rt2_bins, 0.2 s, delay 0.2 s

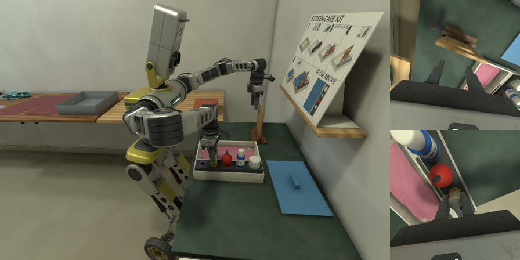R 321 -126 100, 8 -1 -100, -6 -100 0, 25. L 447 251 198, 0 0 -100, 35 -94 0, 51. Base. Camera 499 -783 619, -32 81 -49, 94 33 -6

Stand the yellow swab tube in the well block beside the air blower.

0 128 128 128 128 128 128 105 128 128 128 128 128 128 138 128 128 128
